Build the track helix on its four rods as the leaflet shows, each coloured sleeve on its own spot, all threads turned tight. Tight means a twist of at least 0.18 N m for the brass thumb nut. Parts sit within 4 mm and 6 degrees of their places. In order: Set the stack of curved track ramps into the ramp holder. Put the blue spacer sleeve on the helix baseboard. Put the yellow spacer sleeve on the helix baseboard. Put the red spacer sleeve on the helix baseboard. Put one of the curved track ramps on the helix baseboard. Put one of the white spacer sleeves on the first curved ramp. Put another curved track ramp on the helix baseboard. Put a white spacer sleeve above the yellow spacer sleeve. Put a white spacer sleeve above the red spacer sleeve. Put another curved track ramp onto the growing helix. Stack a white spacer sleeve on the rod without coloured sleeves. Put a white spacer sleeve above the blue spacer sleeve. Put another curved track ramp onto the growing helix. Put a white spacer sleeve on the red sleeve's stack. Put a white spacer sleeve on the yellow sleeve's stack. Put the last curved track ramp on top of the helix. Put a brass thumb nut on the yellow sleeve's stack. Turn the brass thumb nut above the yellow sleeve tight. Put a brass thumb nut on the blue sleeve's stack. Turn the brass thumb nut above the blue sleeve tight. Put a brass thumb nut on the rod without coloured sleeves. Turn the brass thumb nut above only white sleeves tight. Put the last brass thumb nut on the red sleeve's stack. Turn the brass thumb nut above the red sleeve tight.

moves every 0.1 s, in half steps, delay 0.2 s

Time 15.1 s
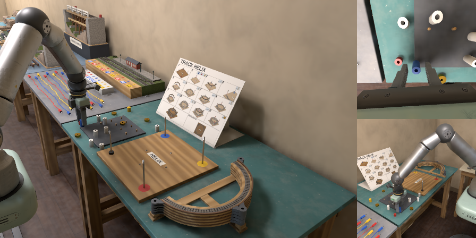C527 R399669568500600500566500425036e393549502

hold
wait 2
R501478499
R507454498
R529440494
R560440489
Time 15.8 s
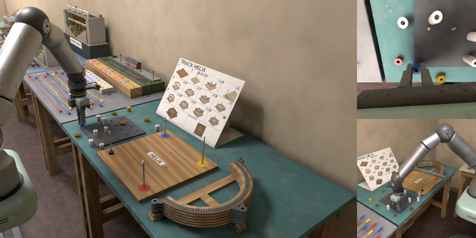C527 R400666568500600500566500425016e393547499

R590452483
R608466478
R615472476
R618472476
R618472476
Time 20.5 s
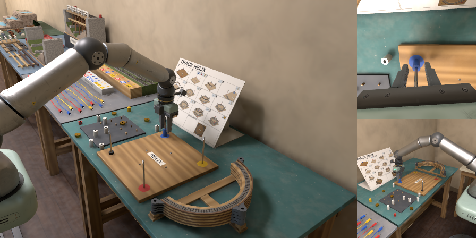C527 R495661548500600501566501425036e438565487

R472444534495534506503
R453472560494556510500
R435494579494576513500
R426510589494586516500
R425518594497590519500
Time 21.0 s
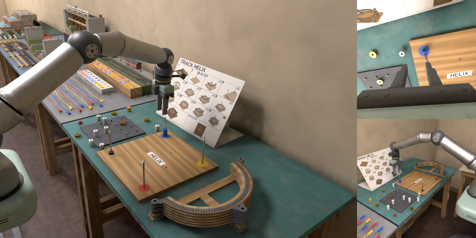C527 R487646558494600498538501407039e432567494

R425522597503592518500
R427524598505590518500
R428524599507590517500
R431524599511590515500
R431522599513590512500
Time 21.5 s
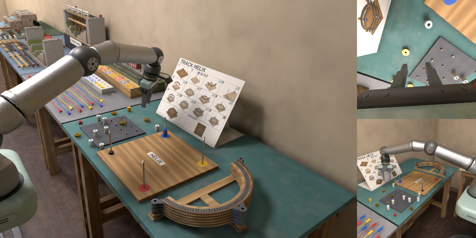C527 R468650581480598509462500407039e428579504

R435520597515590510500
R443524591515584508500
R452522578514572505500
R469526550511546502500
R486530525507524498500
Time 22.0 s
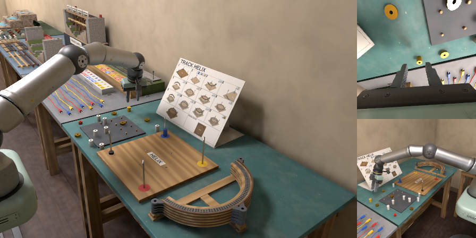C527 R449657610489592537404500472039e413580513

R498520509
R497504503501502499500
hold
hold
R500516500
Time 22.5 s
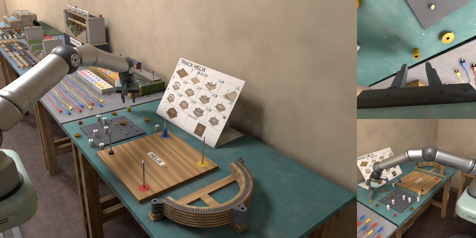C527 R446662616496591542401501489039e409580514

R500532500
R500540500
R500538500
R500534500
R500526500
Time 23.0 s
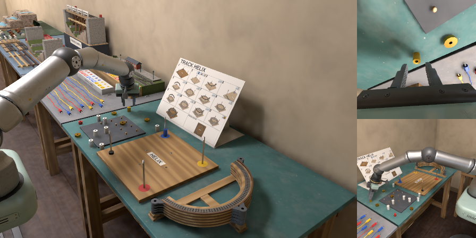C527 R445669616496591542401501489039e410585515

R500514500
hold
hold
R500500500500500503461
hold
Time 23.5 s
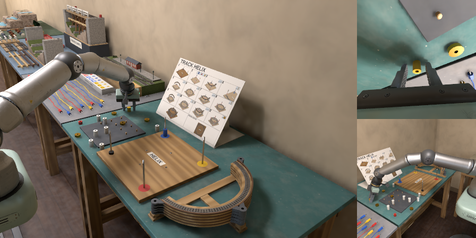C527 R446673616496591542401501489039e410587516

R500500500500500500500
hold
hold
hold
R500480500
R500456500
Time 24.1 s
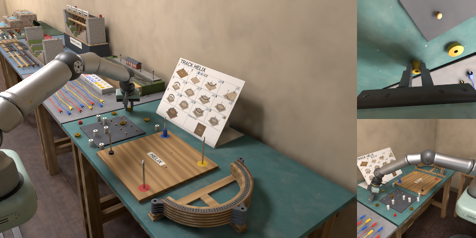C527 R446673616495591542401500489017e411587516

R503434497
R508426488
R525434466
R545450441500498500500
R558466423500496500500
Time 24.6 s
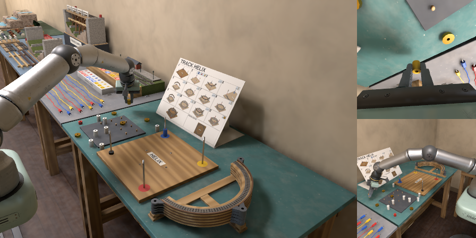C527 R447658614496591542401500489017e410575512

R564474413500496500500
R568480408499496501500
R568482408499496501500e546456442
R568482408499496501500
R568482408499496499500
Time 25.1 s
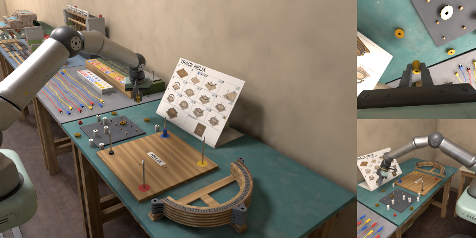C527 R462651594494591542401500486017e418561501

R565482408499496499500
R565482408500496500500
R568482408499496501500
R570482409499496501500
R567480410500496500500
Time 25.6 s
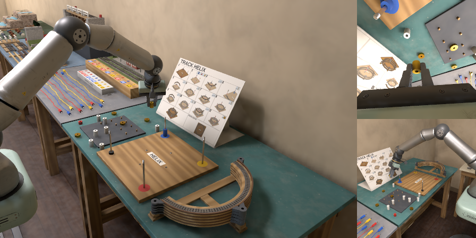C527 R480646568493591542402501482017e428552485

R568482408500496500500
R568482408500496500500
R567482410500496500500
R567480410500496500500
R568482408500496500500
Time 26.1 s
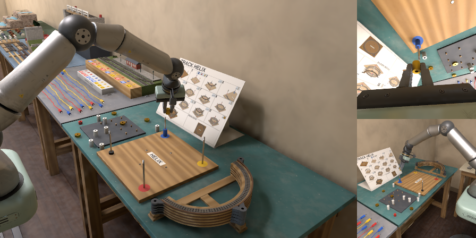C527 R499641542491591541402500479017e436549471

R568482408500496500500
R567482410500496500500
R567482410500496500500
R565484411499496501500
R556486424
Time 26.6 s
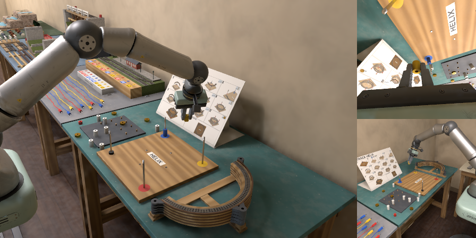C527 R519635514489591541403500474017e447552457

R543494442500498500500
R528508463
R514520481
R504516496
hold
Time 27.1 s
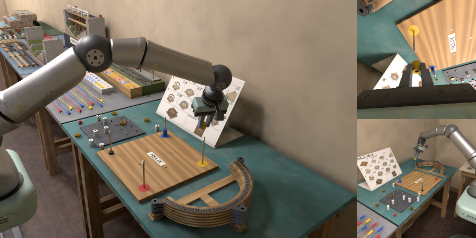C527 R531634498488591541404500472017e453559452

hold
hold
R501514501
R501528501
R500530503
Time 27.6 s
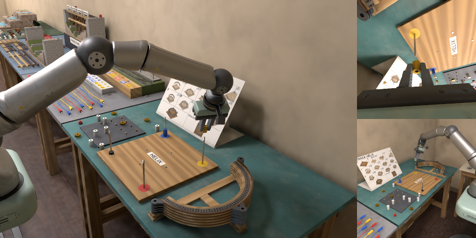C527 R531635497488591541404500472017e453559452

R499522501
R500522500
R500530500
R500546500
R500562500
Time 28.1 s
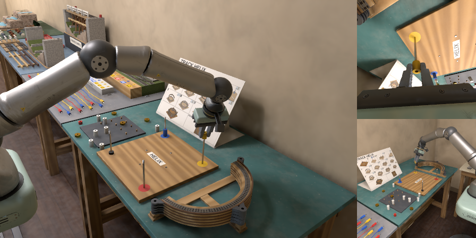C527 R531643498488591541404500472017e455561452

R500572500
R500574500
R500570500
R501562499
R501546499
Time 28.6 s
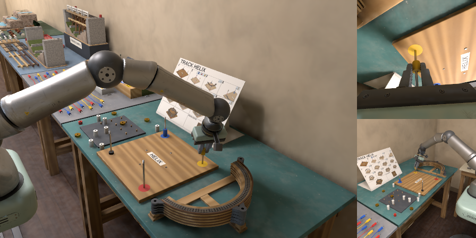C527 R531661498488591541404500472017e459568453

R500530500
R500512500
hold
hold
R500502500499500499519
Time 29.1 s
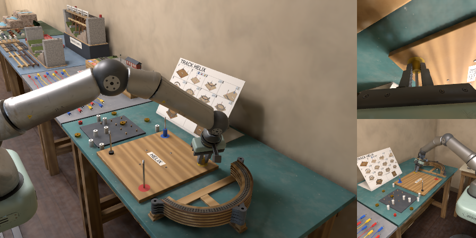C527 R531670498488591541404500472017e461574453

hold
hold
hold
R500486500
R500464500
R500440500
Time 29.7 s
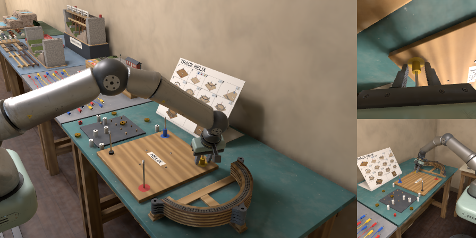C527 R531670498489591540404500472036e461574453

R500418500
R499404501
R497400503501498501500
R479416511501496501500
R452444527500494500500
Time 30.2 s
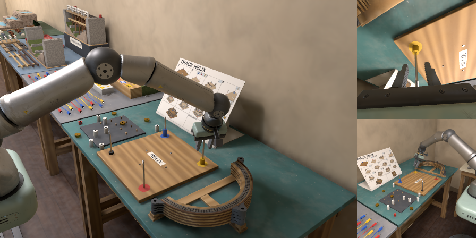C527 R531649498489591540404501472036e456563453

R425470546500492500503
R406494555500490500500
R396508557499488501500
R393514560499488501500e456460514
R395516562500488500500
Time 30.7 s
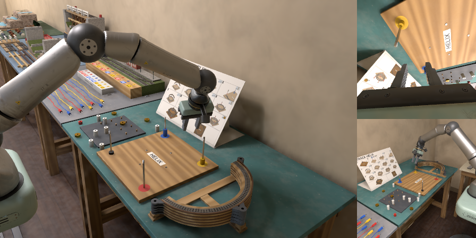C527 R513639508486591540406501465039e443547457

R393516560500488500500
R395518562500488500500
R395518562500488500500
R394516559500490500500
R394518559499488501500
